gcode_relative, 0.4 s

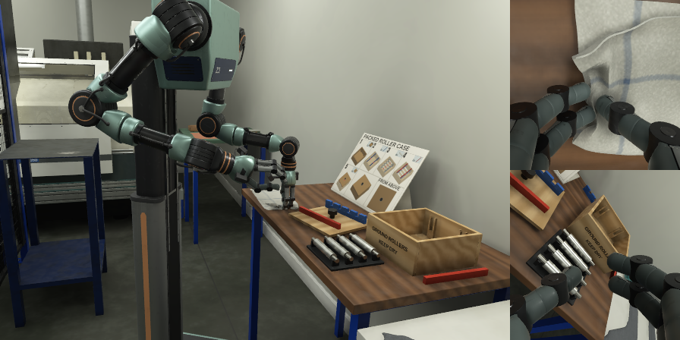R 328 -151 224, 84 41 -36, 51 -34 79, 22, tips 0 -20 145, 12 19 146, -12 19 146. L 304 259 18, -2 4 -100, -44 90 5, 2, tips 0 9 146, 12 -12 147, -12 -6 148. Base. Camera 476 -1208 525, -19 95 -24, 98 21 3

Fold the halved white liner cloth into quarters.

T1 G91 G1 X0.0 Y0.0 Z0.0 A0.0 B0.0 C0.0 S22.0
T2 G91 G1 X-0.5 Y-0.2 Z-0.6 A0.0 B0.0 C0.0 S0.0
T2 M100 (thumb) 0.0 -8.0 -2.2
T2 M100 (index) 0.0 5.9 -1.6
T2 M100 (middle) 0.0 1.8 -2.0
